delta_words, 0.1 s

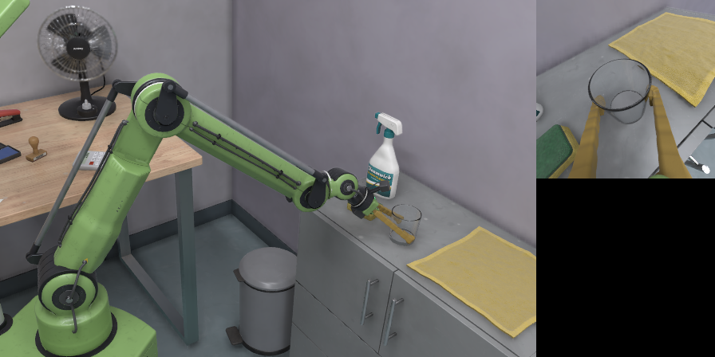R 421 957 1333, 78 62 8, 11 -1 -99, 84. Camera 1796, 2 52 86, 100 -3 0

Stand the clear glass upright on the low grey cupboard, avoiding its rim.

R down 5 close 19
